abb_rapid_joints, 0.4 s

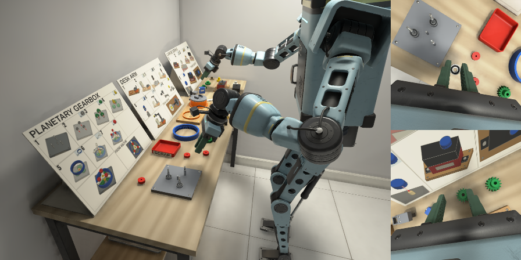R joints 40 35 -16 70 -151 66 17, 599 -472 86, 53 -13 -84, -25 -97 0, 45. L joints 18 53 -27 117 -148 81 54, 417 370 87, 42 13 -90, 29 -96 0, 21. Torso joints 518. Base. Camera 234 1082 576, 23 -84 -49, -96 -27 0
T_ROB_R: MoveAbsJ [40.5,34.5,-16.5,70.1,-151.3,65.9,17.1], vmax, fine, tool0;
T_ROB_R: g_MoveTo 44.5;
T_ROB_L: MoveAbsJ [18.4,53.2,-26.5,116.8,-148.4,80.9,54.3], vmax, fine, tool0;
T_ROB_L: g_MoveTo 20.7;
Set_torso [518.4];
Set_base [0.0,0.0,0.0];

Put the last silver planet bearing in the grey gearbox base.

T_ROB_L: MoveAbsJ [20.2,54.4,-23.6,107.1,-145.9,77.6,52.6], vmax, fine, tool0;
T_ROB_L: g_MoveTo 8.8;
Set_base [0.0,0.1,0.0];
